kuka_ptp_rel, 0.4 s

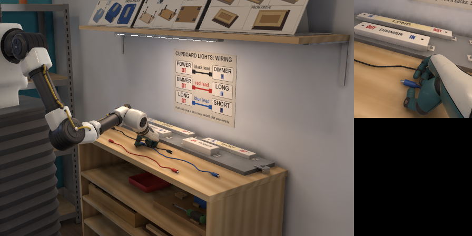R joints -4 29 102 40 -50 29, 463 -307 -3, 16 50 -85, 96 -28 1, 12, tips 18 28 106, 18 66 107, 6 44 75, -10 40 66, -21 39 60. Torso joints 438. Base. Camera -927 -1509 568, 78 57 -24, 59 -81 0

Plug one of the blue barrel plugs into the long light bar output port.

PTP_REL {A1 -0.02, A2 0.07, A3 0.16, A4 -0.03, A5 -0.10, A6 0.15}
GRIP(4.3)
SET_thumb({thumb_x 0.1, thumb_y 5.2, thumb_z -0.8})
SET_index({index_x 1.1, index_y -7.0, index_z 0.1})
